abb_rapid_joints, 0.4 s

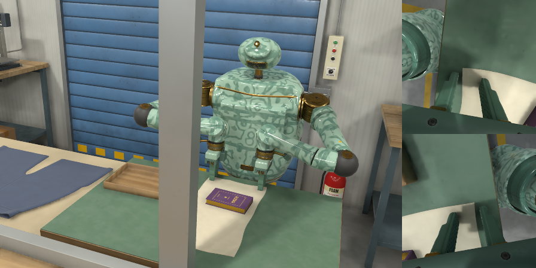R joints 92 32 -98 138 -137 106 163, 304 -103 13, 0 -1 -100, -100 0 0, 34. L joints 78 31 -85 138 -152 125 150, 304 96 13, 1 0 -100, 100 0 1, 33. Torso joints 270. Base. Camera 1675 326 745, -88 -31 -36, -35 94 4
T_ROB_R: MoveAbsJ [92.2,32.3,-98.2,138.1,-137.3,105.8,163.1], vmax, fine, tool0;
T_ROB_R: g_MoveTo 33.7;
T_ROB_L: MoveAbsJ [77.6,31.2,-84.7,137.9,-152.1,124.5,150.3], vmax, fine, tool0;
T_ROB_L: g_MoveTo 33.1;
Set_torso [269.9];
Set_base [0.0,0.0,0.0];

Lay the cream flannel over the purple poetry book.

T_ROB_R: MoveAbsJ [92.7,32.1,-99.3,137.6,-136.6,104.4,163.6], vmax, fine, tool0;
T_ROB_R: g_MoveTo 0.2;
T_ROB_L: MoveAbsJ [77.0,31.5,-85.0,137.5,-152.2,123.9,150.0], vmax, fine, tool0;
T_ROB_L: g_MoveTo 0.4;
